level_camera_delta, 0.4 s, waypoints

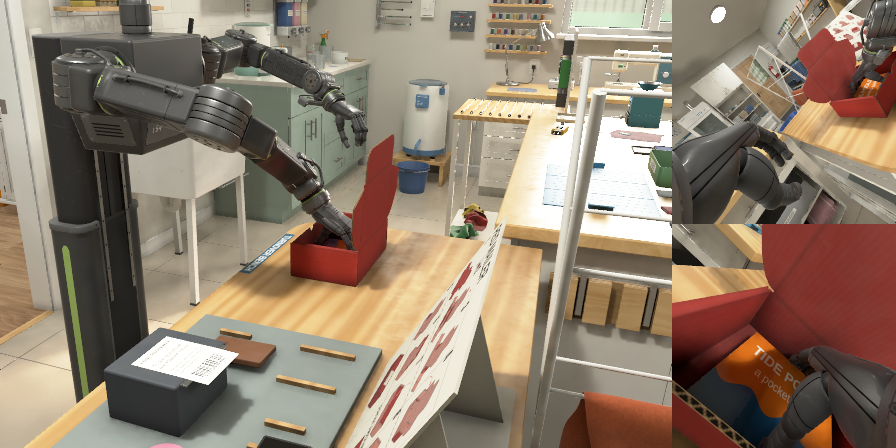R 19 521 1230, 0 100 0, 94 0 -33, 81, tips 13 -19 99, 18 95 101, 4 94 103, -10 94 100, -24 87 86. L 50 357 1601, 20 95 -22, -69 30 66, 28, tips 12 -19 104, 20 -60 105, 5 -60 105, -8 -33 56, -18 -32 50. Base. Camera 535, 1 34 94, 100 -2 0

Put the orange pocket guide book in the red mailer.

R500504500500500500500t500499500i500501500m500501500r500501500l500500500 L500500500500500500499t500500500i500501500m500501500r500500500l500500499 B500500500
